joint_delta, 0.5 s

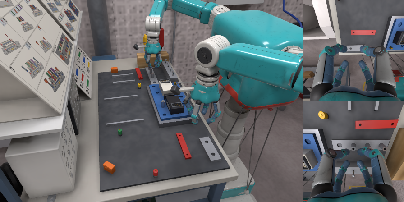R joints 87 68 -83 119 -84 78 23, 400 -245 100, 0 0 -100, -71 -70 0, 29, tips 0 -21 123, 21 0 123, 0 22 123, -22 0 123. L joints 99 86 -83 123 -70 86 10, 370 310 199, 0 -1 -100, 69 -72 1, 44, tips 0 29 123, 28 0 123, 0 -28 123, -28 0 123. Torso joints 459. Base. Camera 625 780 636, -17 -79 -60, -98 21 1

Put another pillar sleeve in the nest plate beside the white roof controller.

R496492478499484480505501t500501500i500500499m500501500 L499500499500499499500501t500500501i500500500m500500500r500500500 T501
